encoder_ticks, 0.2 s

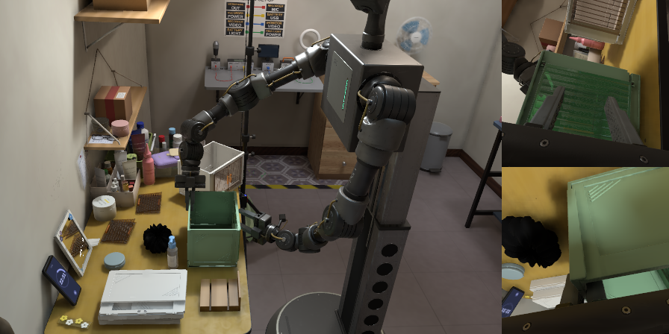R joints 62 9 -93 41 -48 13 30, 605 -61 133, 3 50 -86, -100 1 -3, 5. L joints 10 4 -83 48 48 26 -51, 415 -47 90, 76 -66 1, 1 0 -100, 56. Torso joints 934. Base. Camera 563 1319 1091, -11 -86 -49, -99 10 5
2755,2148,993,2514,1502,2197,2390,5,2164,2094,1098,2595,2591,2344,1470,56,934,0,0,2048

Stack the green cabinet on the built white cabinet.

2756,2132,982,2482,1494,2220,2382,0,2161,2096,1099,2606,2593,2330,1465,56,934,0,0,2048
